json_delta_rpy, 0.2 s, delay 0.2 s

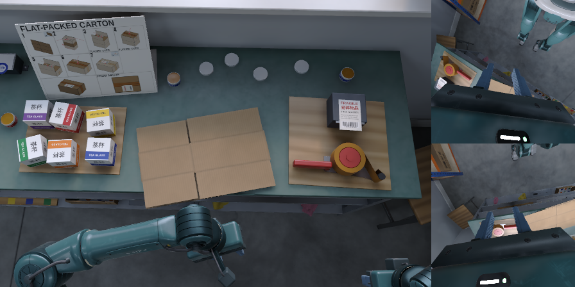R 271 -408 425, 0 3 -100, 3 100 3, 41. L 349 -89 420, -23 -31 -92, -20 94 -27, 41. Base. Camera 340 -59 1265, 30 -2 -95, -7 -100 0

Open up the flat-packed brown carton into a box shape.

{"right": {"position": {"x": 12.5, "y": 11.4, "z": -5.6}, "rotation": {"roll": 5.8, "pitch": 0.5, "yaw": -5.8}}, "left": {"position": {"x": 5.0, "y": -16.8, "z": -2.6}, "rotation": {"roll": -4.6, "pitch": 4.8, "yaw": 4.3}, "grip": 0.13}}
